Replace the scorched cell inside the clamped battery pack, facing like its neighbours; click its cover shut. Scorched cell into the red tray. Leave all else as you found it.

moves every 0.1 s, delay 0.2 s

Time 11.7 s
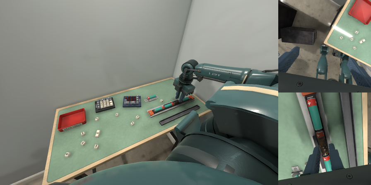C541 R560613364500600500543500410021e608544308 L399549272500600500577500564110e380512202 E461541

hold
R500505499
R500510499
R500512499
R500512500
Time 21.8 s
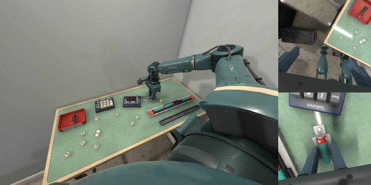C541 R519622378500600500457500590024e576537338 L399549272500600500577500564110e380512202 E461541

hold
hold
R499487501500498500500
R500475500500494500500
R504471498500478500500
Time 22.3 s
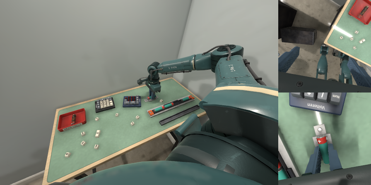C541 R520622378500600499457501590017e576537338 L399549272500600500577500564110e380512202 E461541

R510473497500463500500
R515482495500456500500
R519491494500454500500
R520497493500453500500
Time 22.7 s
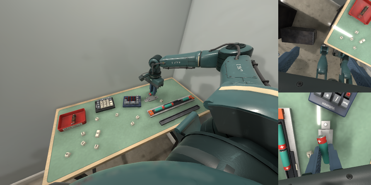C541 R521611377500600500431500573017e581536336 L399549272500600500577500564110e380512202 E461541

R519499493500453500500
R518500494499454500500
R518500494499455500500
R518500494500454500500
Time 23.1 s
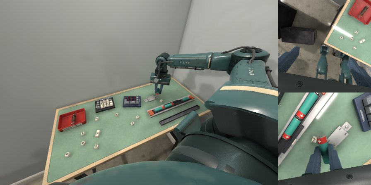C541 R530608375500600501401500512017e589537330 L399549272500600500577500564110e380512202 E461541

R518500494500453500500
R518500494500454500500
R518500494500454500500
R518501494500454500500
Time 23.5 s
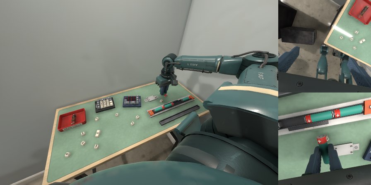C541 R538608372500600500416500446017e595539325 L399549272500600500577500564110e380512202 E461541

R519500494499454500500e511506486
R520500493499454500500e512508483
R522500492500454500500e513508481
R525501491500455500500e514508479
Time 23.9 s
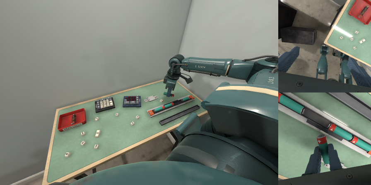C541 R546608370500600500470500405017e600541319 L399548272500600500577500564110e380512202 E461541

R527504491499458500500e514508478
R521512493499473500500
R513517496
R506512498
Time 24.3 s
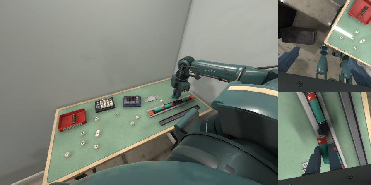C541 R556609366500600500535500406017e606545310 L399549272500600500577500564110e380512202 E461541

hold
hold
hold
R499505500
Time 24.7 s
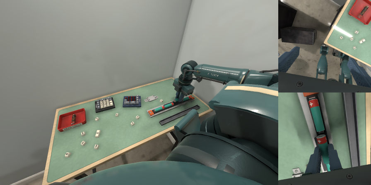C541 R560614365500600500543500410017e608545308 L399549272500600500577500564110e380512202 E461541

R499511500
R500514500
R500513499501500500500
R500512500
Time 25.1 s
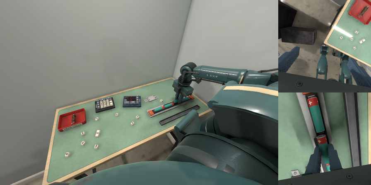C541 R560617365500600500543500410017e607545309 L399549272500600500577500564110e380512202 E461541

R500512499
R500511499
hold
hold
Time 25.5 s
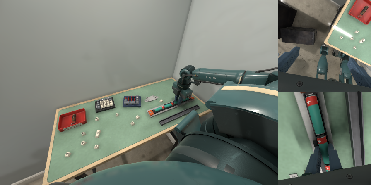C540 R560620365500600501543501410017e607545310 L399549272500600501577499564110e380512203 E461541

R500505499
R500501500499500500510
R500500500499500500506
hold
hold
